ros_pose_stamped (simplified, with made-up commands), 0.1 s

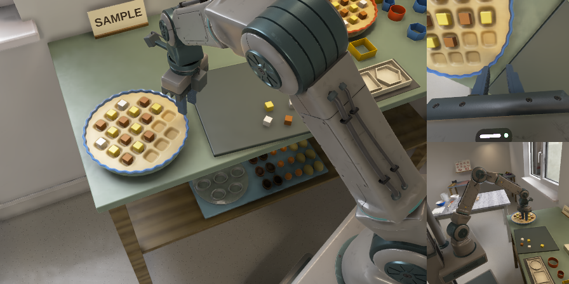R 586 -23 86, 1 1 -100, 20 -98 0, 27. Camera 107 407 829, 40 -43 -81, -73 -68 1
pose: {position: {x: 0.5864, y: -0.0228, z: 0.0862}, orientation: {x: -0.995, y: -0.102, z: -0.004, w: 0.003}}
gripper: {position: 0.0274}

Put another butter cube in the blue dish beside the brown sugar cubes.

pose: {position: {x: 0.5703, y: -0.0795, z: 0.0881}, orientation: {x: -0.993, y: -0.115, z: -0.002, w: -0.001}}
